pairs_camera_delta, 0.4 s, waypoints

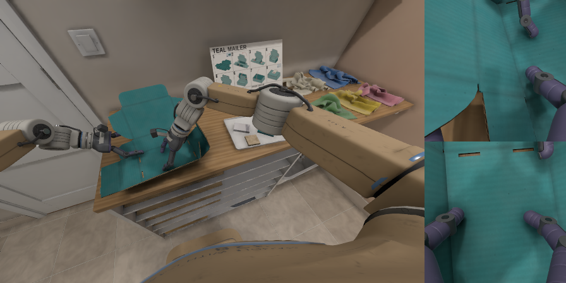R -191 66 556, -52 67 52, -32 -72 61, 69, tips 0 -45 146, 0 41 147. L -305 7 589, 78 7 62, 33 80 -50, 70, tips 0 44 146, 0 -43 146. Base. Camera 481, 0 -66 -76

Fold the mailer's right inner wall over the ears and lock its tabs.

R: position x=-1 y=+8 z=+8 rotation rx=-0.1 ry=+0.4 rz=-0.4 grip=+3 thumb thumb_x=+0 thumb_y=+7 thumb_z=+1 index index_x=+0 index_y=+10 index_z=+1 | L: position x=+5 y=-4 z=-24 rotation rx=-6.9 ry=-4.0 rz=-14.7 grip=+1 thumb thumb_x=+0 thumb_y=+0 thumb_z=+0 index index_x=+0 index_y=+0 index_z=+0 | base forward=+0 left=+0 turn_left=+0.0
